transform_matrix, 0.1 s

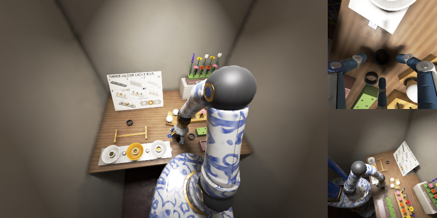R 347 116 71, 0 0 -100, 96 27 0, 69, tips 0 -45 147, 35 20 147, -36 20 147. Base. Camera 14 164 777, 61 11 -79, 17 -98 0
matrix: -0.272 0.962 0.001 0.347 0.962 0.272 0.002 0.116 0.002 0.001 -1.000 0.071; gripper: 0.069; thumb: 0.000 -0.045 0.147; index: 0.035 0.020 0.147; middle: -0.036 0.020 0.147
base: 0.000 0.000 0.000

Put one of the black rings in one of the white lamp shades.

matrix: -0.272 0.962 0.005 0.350 0.962 0.272 -0.003 0.112 -0.004 0.004 -1.000 0.067; gripper: 0.060; thumb: 0.000 -0.043 0.147; index: 0.032 0.018 0.147; middle: -0.032 0.019 0.147
